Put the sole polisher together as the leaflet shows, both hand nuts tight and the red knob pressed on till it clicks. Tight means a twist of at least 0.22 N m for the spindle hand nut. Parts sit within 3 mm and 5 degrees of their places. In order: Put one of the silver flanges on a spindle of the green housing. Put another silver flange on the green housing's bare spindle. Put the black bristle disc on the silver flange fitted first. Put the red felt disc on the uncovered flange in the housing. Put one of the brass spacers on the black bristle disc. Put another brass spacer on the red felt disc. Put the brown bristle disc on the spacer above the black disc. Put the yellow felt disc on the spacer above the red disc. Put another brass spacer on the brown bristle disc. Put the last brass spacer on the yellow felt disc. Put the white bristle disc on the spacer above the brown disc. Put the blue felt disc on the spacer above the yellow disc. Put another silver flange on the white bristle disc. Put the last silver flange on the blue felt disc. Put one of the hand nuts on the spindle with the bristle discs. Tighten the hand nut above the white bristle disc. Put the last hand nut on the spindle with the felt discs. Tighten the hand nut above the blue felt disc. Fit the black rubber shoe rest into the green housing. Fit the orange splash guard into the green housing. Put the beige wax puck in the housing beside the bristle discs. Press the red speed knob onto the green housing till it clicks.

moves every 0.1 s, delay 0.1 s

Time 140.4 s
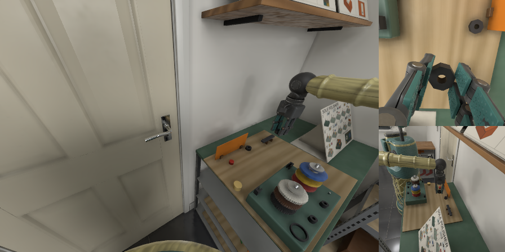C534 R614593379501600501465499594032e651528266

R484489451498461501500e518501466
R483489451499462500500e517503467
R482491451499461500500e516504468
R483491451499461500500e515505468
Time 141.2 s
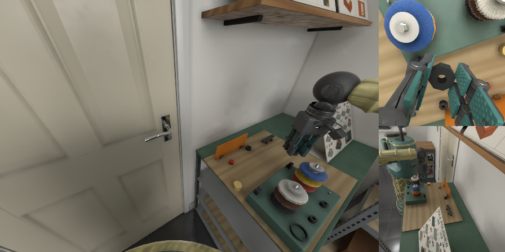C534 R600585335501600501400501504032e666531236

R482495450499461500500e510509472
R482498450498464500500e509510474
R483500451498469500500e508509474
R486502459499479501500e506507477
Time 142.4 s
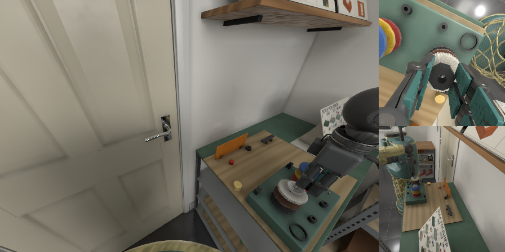C534 R588585304500600500422500438032e672537217

R490506507
R495506504
R498506501
R499506500
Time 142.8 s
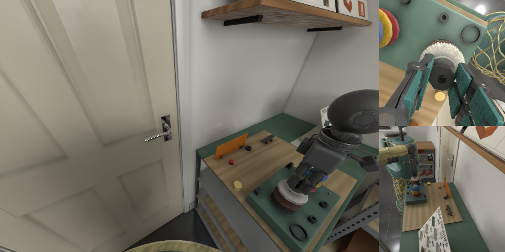C534 R585588306500600500422500438032e671535222

R499505500
hold
hold
R499502500500522500500e499498499
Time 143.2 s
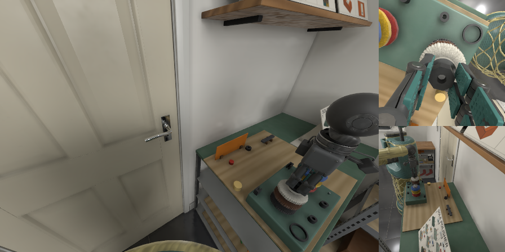C534 R585589306500600500422500438032e671536222

R499503500500544501500
R499503500500551501500
R499503500500552501500e495486495
R499503500500552501500
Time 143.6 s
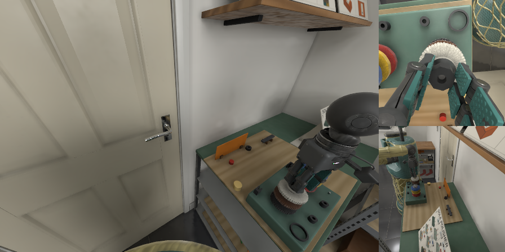C534 R585589306500600500400500495032e670531221

R499503500500552501500e495487495
R499502500500552501500
R499502500500552501500e494486495
R499502500500553501500
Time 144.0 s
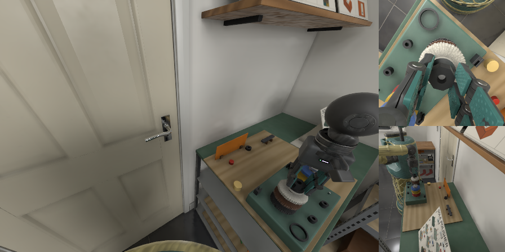C534 R585589306501600500426501568032e667524219

R499502500501552501500e492485494
R499502500501552501500
R499502500501552501500e491484494
R499502500501552501500
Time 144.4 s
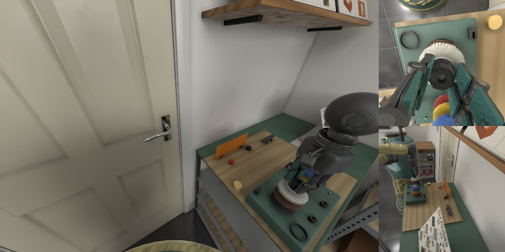C534 R585589306501600499497501600032e663517217

R499502500501554501500e490482493
R499502500501555501500
R499502500501555501500e487481493
R499502500501555500500
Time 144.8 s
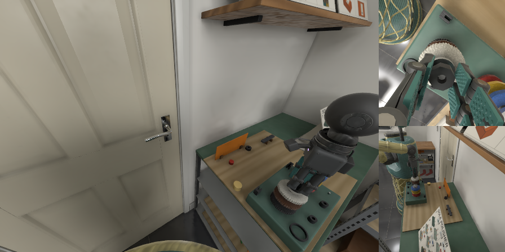C534 R585589306500600500571500571032e658508214

R499502500500555500500e483477495
R499502500500555500500
R499502500500555501500e480476496
R499502500500555500500
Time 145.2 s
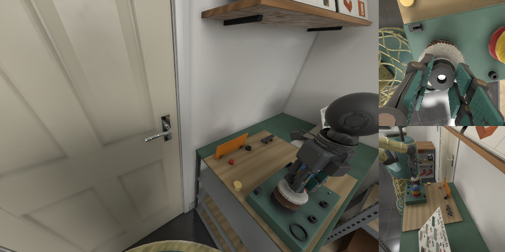C534 R585589306500600500600500495032e650498212

R499502500500555500500e475473496
R499502500500555501500
R499502500500555501500e469471497
R499502500500555500500e466470498
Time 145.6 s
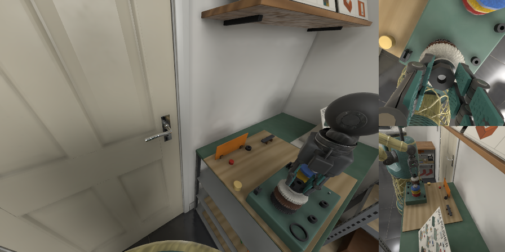C534 R585589306500600500563500422032e639486210

R499502500501555500500
R499502500501555501500e457469499
R499502500500555500500e455471502
R499502500500545500500
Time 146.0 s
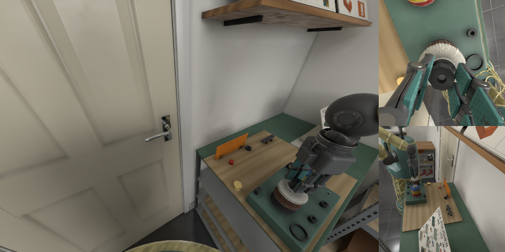C534 R585590306500600500485500401032e623473209

R499502500501523500500
hold
hold
R499502500500500500512
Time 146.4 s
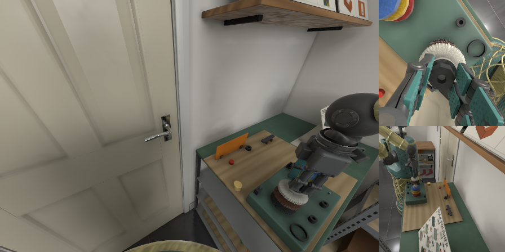C534 R585589306500600500455500411032e612466209

hold
hold
hold
R499500500501497500500
